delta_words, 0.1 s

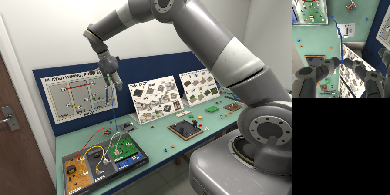R -170 233 777, 22 95 25, -52 -10 85, 7, tips 0 -16 175, 30 94 176, 0 15 178, -30 94 176. Base. Camera 1380, -2 37 93, 100 5 0

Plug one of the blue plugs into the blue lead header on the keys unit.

R left 5 away 7 tipaway 0 close 7t500519491i500501500m500468483 B500500500
